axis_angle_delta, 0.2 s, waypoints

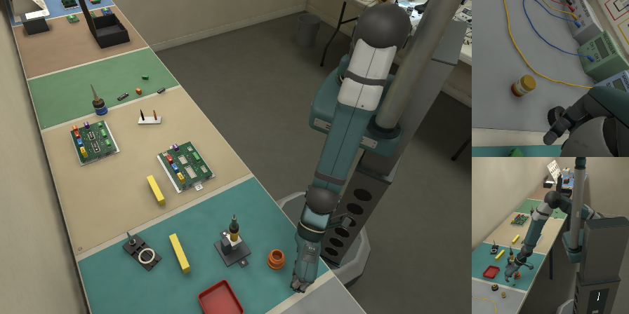R -27 566 54, 16 7 -98, -37 93 0, 18, tips 16 24 125, 16 70 125, 7 44 74. Base. Camera -47 902 849, 35 -57 -75, -85 -53 1

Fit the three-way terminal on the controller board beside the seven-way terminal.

position: -0.4 -0.3 -1.0; gripper: 1.8; thumb: 0.0 0.0 0.0; index: 0.0 0.0 0.0; middle: 0.0 0.0 0.0
base: 0.0 0.0 0.0
